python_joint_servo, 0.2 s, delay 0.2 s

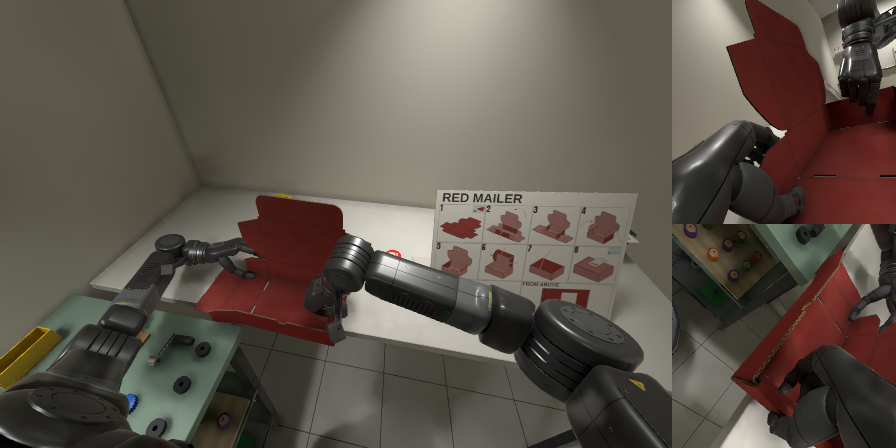R joints 73 -4 -86 87 63 -74 -15, 375 161 859, 28 -28 -92, -15 93 -33, 11, tips 16 29 123, 15 66 124, 6 44 66, -10 42 59, -22 40 53. L joints 18 47 4 55 123 -90 -77, 426 419 845, 12 -70 -70, -57 53 -63, 44, tips 21 -27 123, 21 -86 126, 4 -86 125, -12 -86 122, -28 -88 109. Torso joints 290. Base. Head 22 38. Camera 90 35 1391, 71 30 -64, 38 -93 -1
right.servo_j([1.271, -0.066, -1.502, 1.516, 1.091, -1.292, -0.268])
right.gripper.move(0.011)
right.move_thumb(0.016, 0.029, 0.123)
right.move_index(0.015, 0.066, 0.124)
right.move_middle(0.006, 0.044, 0.066)
right.move_ring(-0.010, 0.042, 0.059)
right.move_little(-0.022, 0.040, 0.053)
left.servo_j([0.308, 0.826, 0.075, 0.960, 2.148, -1.572, -1.339])
left.gripper.move(0.044)
left.move_thumb(0.021, -0.027, 0.123)
left.move_index(0.021, -0.086, 0.126)
left.move_middle(0.004, -0.086, 0.125)
left.move_ring(-0.012, -0.086, 0.122)
left.move_little(-0.028, -0.088, 0.109)
torso.move(0.290)
base.move(0.000, 0.000, 0.000)
head.move(0.386, 0.661)

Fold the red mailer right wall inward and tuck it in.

right.servo_j([1.255, -0.036, -1.502, 1.529, 1.083, -1.267, -0.277])
right.gripper.move(0.000)
right.move_thumb(0.018, 0.053, 0.115)
right.move_index(0.018, 0.044, 0.117)
right.move_ring(-0.011, 0.042, 0.058)
right.move_little(-0.022, 0.040, 0.054)
left.servo_j([0.308, 0.816, 0.070, 0.948, 2.142, -1.572, -1.353])
left.gripper.move(0.062)
left.move_thumb(0.015, -0.008, 0.125)
left.move_ring(-0.012, -0.087, 0.122)
